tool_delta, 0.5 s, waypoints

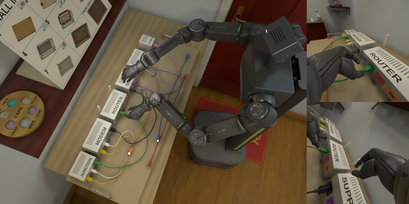R -117 1243 691, -39 91 -12, -79 -40 -46, 4, tips 13 28 105, 13 51 105, 6 37 62, -8 34 55, -18 33 50. L -107 1311 529, -60 74 29, 47 3 88, 13, tips 13 -21 105, 13 -57 105, 5 -36 62, -8 -34 55, -18 -33 50. Base. Camera 1397, 3 91 41, 100 -3 0

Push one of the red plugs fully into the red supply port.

R451417449514484494499t500500500i500500500m500500500r500500500l500500500 L502525465455503546499t500500500i499500500m500500499r500500500l500500500 B500500500
